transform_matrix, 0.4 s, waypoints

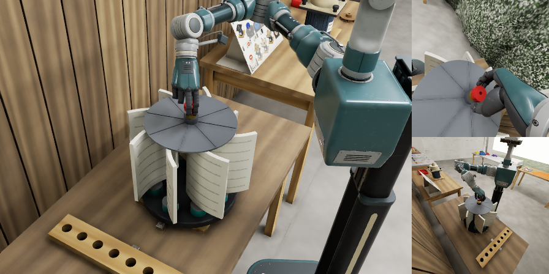R 441 -139 1072, 0 0 -100, -6 100 0, 43, tips 15 18 125, 24 75 126, 7 76 125, -10 40 66, -22 39 60. Base. Camera 416 863 1801, -2 -76 -64, -100 -1 4
matrix: -0.998 -0.057 -0.003 0.441 -0.057 0.998 -0.003 -0.139 0.003 -0.003 -1.000 1.072; gripper: 0.043; thumb: 0.015 0.018 0.125; index: 0.024 0.075 0.126; middle: 0.007 0.076 0.125; ring: -0.010 0.040 0.066; little: -0.022 0.039 0.060
base: 0.000 0.000 0.000

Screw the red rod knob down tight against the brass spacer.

matrix: -0.632 -0.775 -0.005 0.441 -0.775 0.632 0.002 -0.138 0.001 0.005 -1.000 1.072; gripper: 0.044; thumb: 0.015 0.017 0.125; middle: 0.006 0.076 0.125; ring: -0.010 0.041 0.066; little: -0.021 0.040 0.059
